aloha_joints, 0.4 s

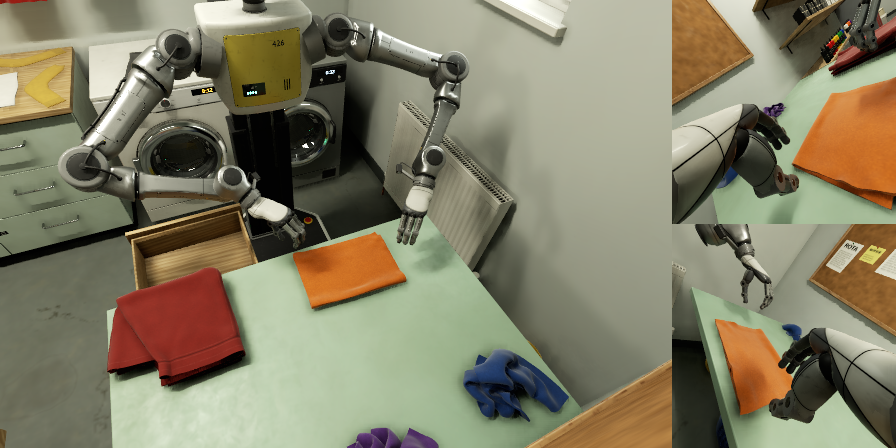R joints 45 57 -87 126 -14 -42 80, 514 -67 911, 28 22 -94, 69 63 35, 49, tips 13 18 134, 25 83 136, 7 84 135, -12 84 131. L joints 40 72 -75 104 -5 -5 74, 621 256 909, 28 -22 -94, -69 64 -35, 49, tips 13 -18 134, 25 -83 136, 7 -83 136, -11 -84 131. Torso joints 786. Base. Camera 1175 -242 1748, -59 29 -75, 39 92 5
[0.705, 1.249, -1.310, 1.824, -0.093, -0.086, 1.294, 0.47, 0.013, -0.018, 0.134, 0.025, -0.083, 0.136, 0.007, -0.083, 0.136, -0.011, -0.084, 0.131, 0.793, 0.990, -1.525, 2.194, -0.236, -0.740, 1.401, 0.47, 0.013, 0.018, 0.134, 0.025, 0.083, 0.136, 0.007, 0.084, 0.135, -0.012, 0.084, 0.131, 0.786, 0.000, 0.000, 0.000]

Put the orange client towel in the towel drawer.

[1.188, 1.188, -1.810, 1.657, 0.010, 0.193, 1.315, 0.47, 0.013, -0.019, 0.134, 0.025, -0.083, 0.136, 0.007, -0.083, 0.136, -0.011, -0.083, 0.131, 1.080, 0.993, -1.699, 2.161, 0.072, -0.524, 1.235, 0.48, 0.014, 0.018, 0.134, 0.025, 0.084, 0.136, 0.007, 0.084, 0.135, -0.012, 0.084, 0.131, 0.786, 0.000, 0.000, 0.000]
